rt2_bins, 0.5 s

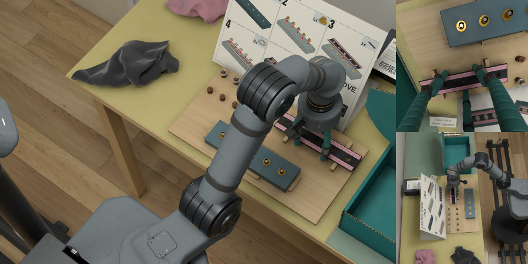R 564 -92 888, 1 0 -100, -50 87 -1, 73. Camera -179 -441 2362, 35 36 -86, 60 -79 -8

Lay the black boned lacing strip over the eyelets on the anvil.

0 97 156 148 128 128 128 131
